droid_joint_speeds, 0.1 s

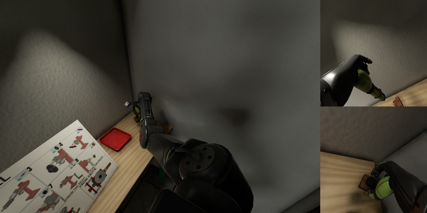R joints 52 25 45 45 -8 -63 -23, 567 -623 48, 1 0 -100, 87 -49 0, 47, tips 15 16 125, 24 78 125, 6 78 125, -10 40 66, -21 39 60. L joints 46 60 -16 119 46 -77 34, 533 332 343, 46 1 -89, -89 -1 -46, 72, tips 15 13 123, 15 -106 124, 6 -43 74, -10 -40 66, -22 -39 59. Torso joints 425. Base. Head -60 34. Camera 67 -77 613, 41 -72 -56, -87 -50 0

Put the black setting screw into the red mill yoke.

[0.00, 0.00, 0.00, -0.01, 0.00, 0.00, 0.00, 0.51, 0.000, 0.000, 0.000, 0.000, 0.000, 0.000, 0.000, 0.000, 0.000, 0.000, 0.000, 0.000, 0.000, 0.000, 0.000, 0.00, 0.00, 0.00, 0.00, 0.00, 0.00, 0.00, 0.25, 0.000, 0.000, 0.000, 0.000, 0.000, 0.000, 0.000, 0.000, 0.000, 0.000, 0.000, 0.000, 0.000, 0.000, 0.000, 0.000, 0.000, 0.000, 0.00, 0.00, 0.00]
